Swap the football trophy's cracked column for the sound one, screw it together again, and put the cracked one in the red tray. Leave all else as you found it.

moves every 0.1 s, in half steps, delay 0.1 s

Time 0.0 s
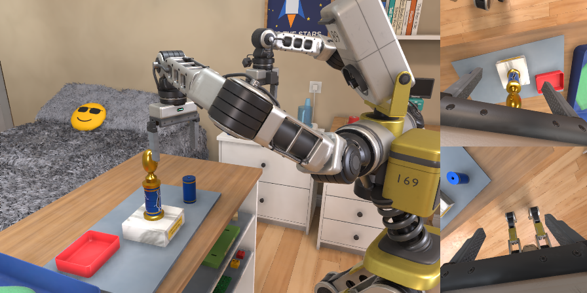C520 R534564514500600500571500571110e601522537 L473576445500600500429500429110e508532383

hold
B496500494
B486500480
B473501463
R506498500 L504498500 B464502449
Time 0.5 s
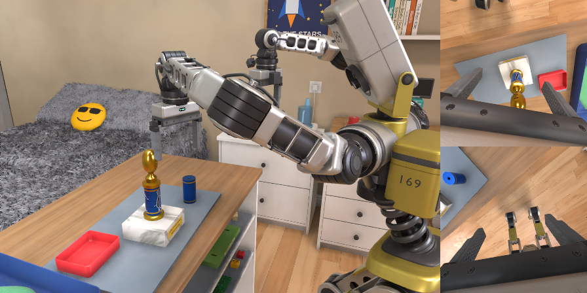C520 R539564514500600500573500568110e605522535 L475576448500600500427500432110e508532384

L502498502 B459502442
B460502444
L500500500 B467501453
B478501468
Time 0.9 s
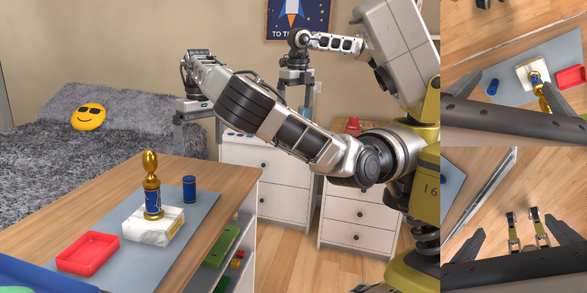C520 R563564512500600500584500555110e631522523 L489576458500600500416500445110e510532390

R496502502 B492501485
L496502500 B506500489
R496502502 L496502498 B518499477
L500502504 B527499459
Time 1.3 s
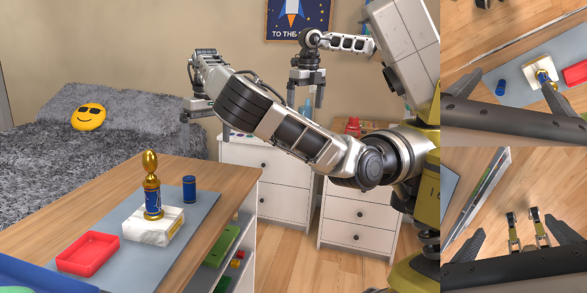C520 R569564515500600500587500548110e640522519 L491576466500600500413500451110e508532397

L502500506 B534499445
B538498437
R502500502 L500500502 B539497435
B537498439
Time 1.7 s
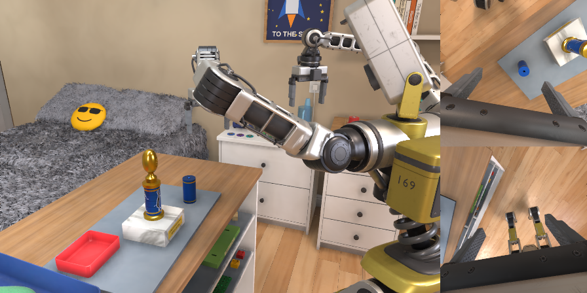C520 R579564539500600500595500532110e649522530 L493576506500600500405500468110e497532434

B531498449
B522499463
R498498496 B512500480
L500498494
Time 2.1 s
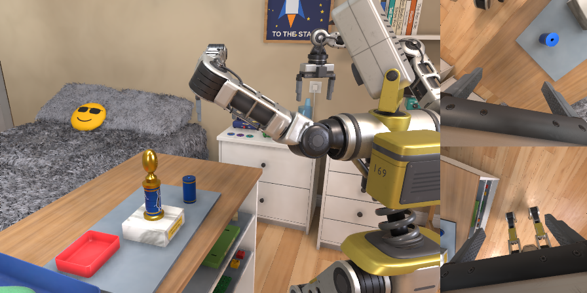C520 R588564553500600500598500520110e656522535 L498576530500600500402500479110e494532457

L498500494
R500500498
hold
hold
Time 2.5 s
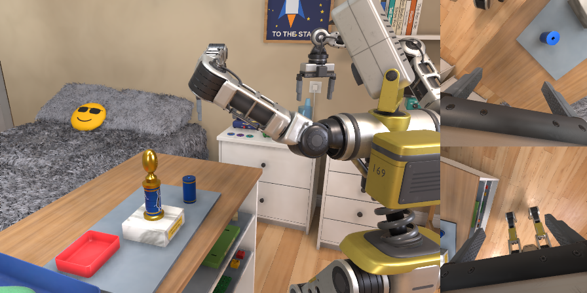C520 R587564553500600500598500520110e656522535 L498576529500600500402500480110e494532458

hold
L491498484500506500500
L481496467500512500500
L464494439500522500500
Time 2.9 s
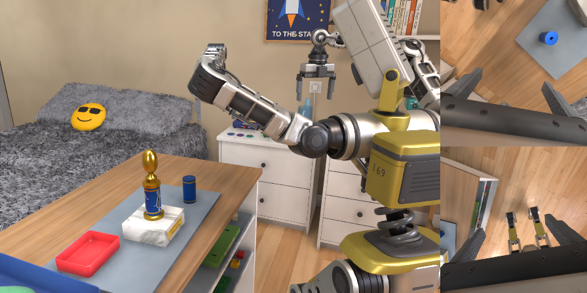C520 R587564553500600500598500520110e656522535 L497575527500600500402500483110e493533457

L451494420500530500500e480556437
L455494423500528500500e482560445
L464494437498524500500e485558464
L468496445498522500500e493540468
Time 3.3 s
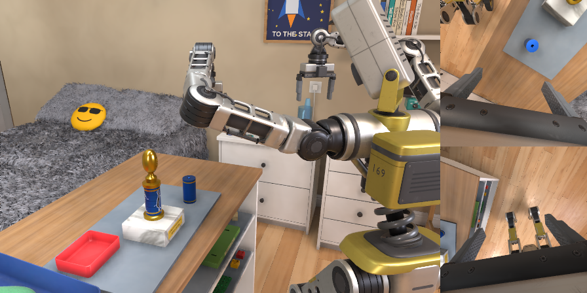C520 R587564553500600500598500520110e656522535 L488574512500600501400500502110e489545445

L468496443498522500500e505516458
L466494437498522502500e514498449
L464494435498524502500e524484439
L460494431498526500500e536464435
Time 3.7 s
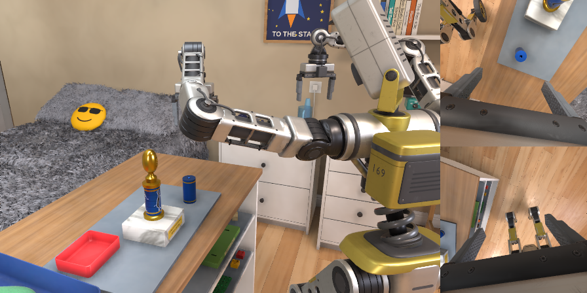C520 R587564553500600500598500520110e656522535 L480573498500600501402500522110e490550433

L451492416498530500500e550452428
L443490402500534500500e562446428
L440490396500538500500e564444440
L440490398500538502500e561448456
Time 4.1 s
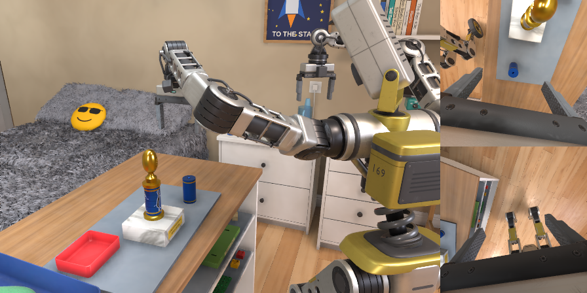C520 R587564553500600500598500520110e656522535 L469571480501600500409501542110e499542421

L443488404500538502500e543470471
L447490412498534502500e519496479
L460494433498526502500e506508486
L477496459500516500500
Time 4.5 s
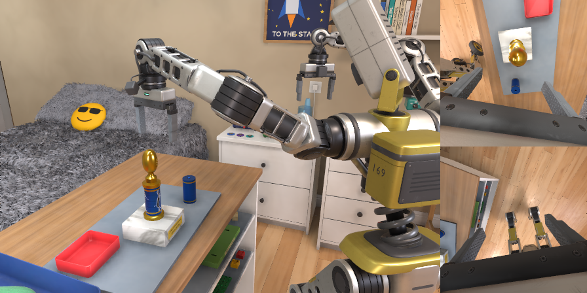C520 R587564553500600500598500520110e656522535 L456569459500600501425500566110e508536413

L489498482498508500500
hold
hold
hold
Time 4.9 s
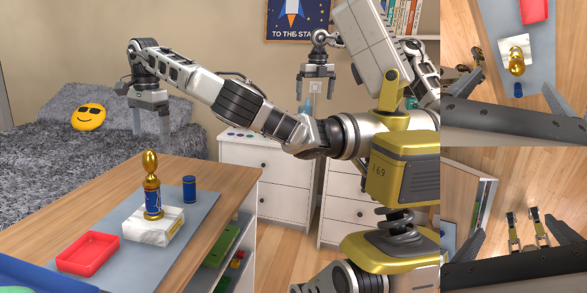C520 R587564553500600500598500520110e656522535 L455569456500600500427500568110e508536413

L500502502500514500494
L498504502500530500478
L496510502500552500500e500500500
L494512502502572500484e502498500
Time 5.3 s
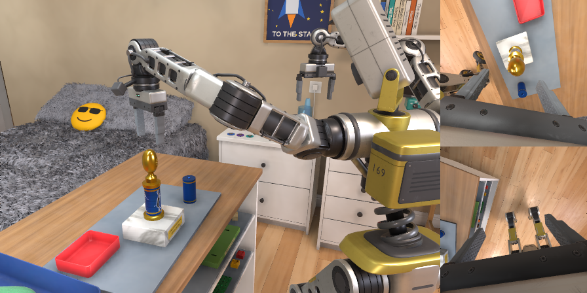C520 R587564553500600500598500520110e656522535 L455570457500600500439500579088e508537413

L494512502500580502500e498508498
L496514504500578502494e498502500
L496512504500562500500e500496502
L498506502500540500500
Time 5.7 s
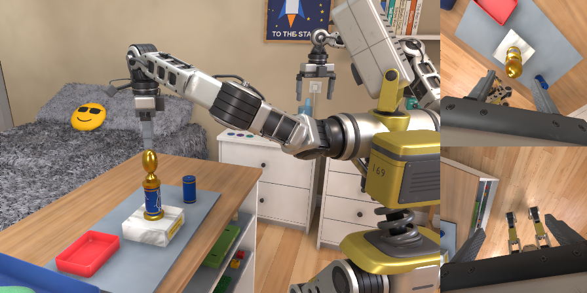C520 R587564553500600500598500520110e656522535 L454573457500600500492500600066e507538413

L500504500500520500500
hold
hold
hold
L498510500
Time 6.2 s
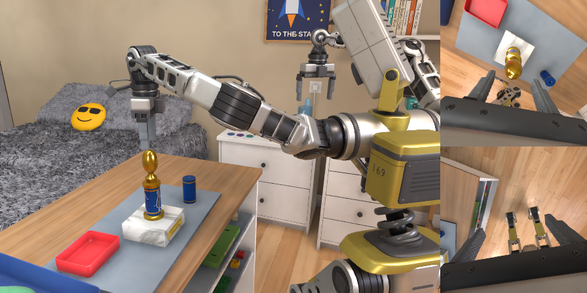C520 R587564553500600500598500520110e656522535 L454573457500600500506500600066e507538413

L498522500
L500540500
L500554500
L500560498
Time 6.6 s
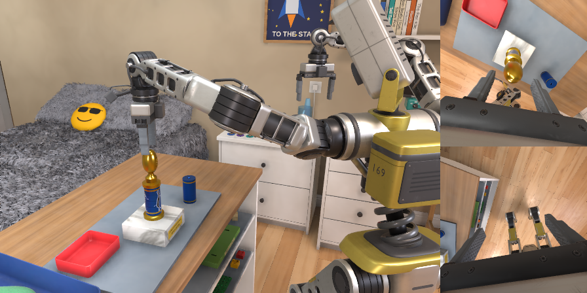C520 R587564553500600500598500520110e656522535 L453578457500600500505500600066e507540412

L500558500
L500544500
L500528500
L500514500
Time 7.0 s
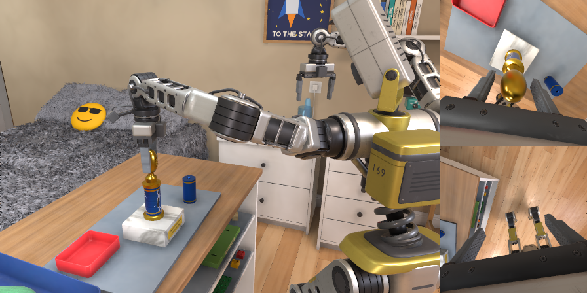C520 R587564553500600500598500520110e656522535 L453591457500600500505500600066e507544409

hold
hold
L500500500500500500460
L500500500500500500460
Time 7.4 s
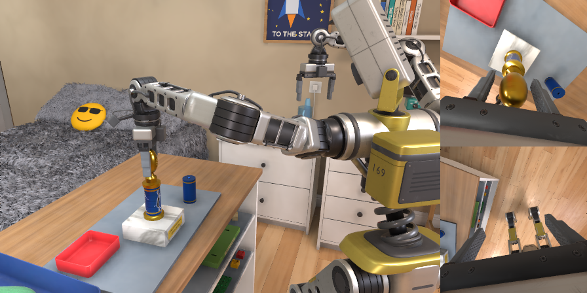C520 R587564553500600500598500520110e656522535 L453592457500600500505500600066e507544409

L500500500500500500460
L500500500500500500460
hold
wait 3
L500500500500456500500e504484506
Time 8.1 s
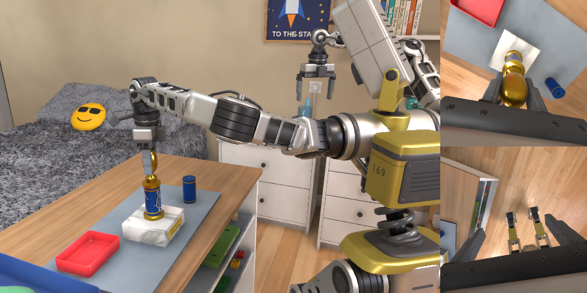C520 R587564553500600500598500520110e656522535 L453592457500600500505500600039e507544409

L500500500500410500500
L500500500500394498500
L500498500500396500500
L500498500500396500500
